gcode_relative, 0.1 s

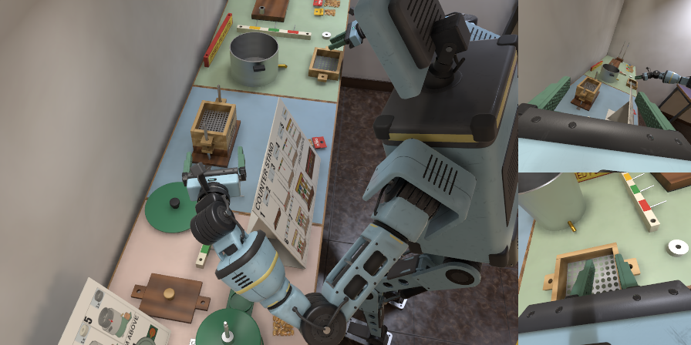R 548 -605 83, 78 20 -60, 25 -97 -1, 35. L 503 342 394, 50 -85 -13, -85 -51 8, 110. Base. Camera 77 925 1220, 29 -55 -78, -89 -46 -1

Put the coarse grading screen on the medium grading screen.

T1 G91 G1 X-2.4 Y-7.2 Z-1.3 A-0.2 B-0.1 C-0.2 S35.3
